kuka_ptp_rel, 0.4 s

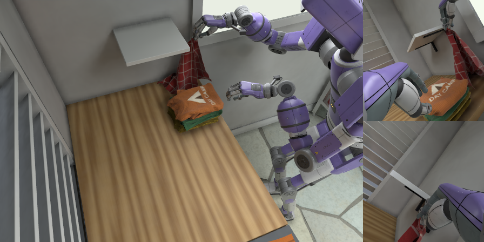R joints 41 47 11 119 48 -51 9, 573 -323 1105, 68 12 -72, 71 13 69, 0, tips 11 45 123, 22 51 126, 2 51 126, -13 47 122. L joints 39 2 -64 125 -44 -79 53, 420 -110 948, 57 -19 -80, -81 4 -59, 24, tips 15 -28 125, 21 -66 125, 4 -66 125, -12 -66 122. Torso joints 427. Base. Camera 663 724 1823, -1 -62 -78, -100 2 0

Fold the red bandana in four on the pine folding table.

R: PTP_REL {A1 7.15, A2 0.20, A3 1.45, A4 1.98, A5 -0.50, A6 1.20, A7 2.84}
